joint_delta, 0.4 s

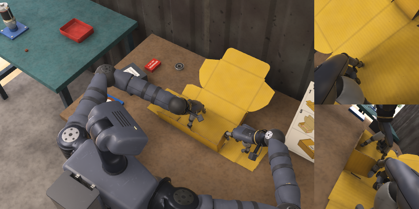R joints 69 60 -76 95 123 -57 -63, 508 -189 34, 3 24 -97, 11 96 24, 41, tips 15 8 117, 15 85 118, 7 44 74, -10 40 66, -21 39 59. L joints 91 24 -104 104 49 -70 87, 548 22 13, 0 -1 -100, -100 8 0, 70, tips 15 10 124, 15 -105 124, 7 -43 74, -9 -40 66, -21 -39 59. Torso joints 559. Base. Camera -309 -531 1370, 47 43 -77, 58 -81 -9

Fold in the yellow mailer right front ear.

R523475463570448566594501t499500500i500501499m499500501r500500500l500500500 L482495483502454501530485t510484503i501495497m500500500l500500500 T499 B500500500
